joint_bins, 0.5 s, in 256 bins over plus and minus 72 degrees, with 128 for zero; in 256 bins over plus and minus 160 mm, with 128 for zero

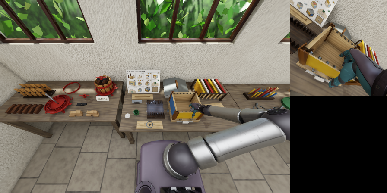R joints 75 64 37 104 -11 -1 -51, 466 -277 967, 1 2 -100, 100 0 1, 68, tips 15 -10 124, 16 102 125, 6 44 74, -10 41 66, -21 39 60. Torso joints 882. Base. Head 0 52. Camera 17 151 1760, 61 0 -79, 0 -100 0

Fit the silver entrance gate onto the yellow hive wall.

100 115 120 140 143 111 140 83 127 144 128 127 113 128 128 128 128 128 128 128 128 128 128 128 128 128 128 128 128
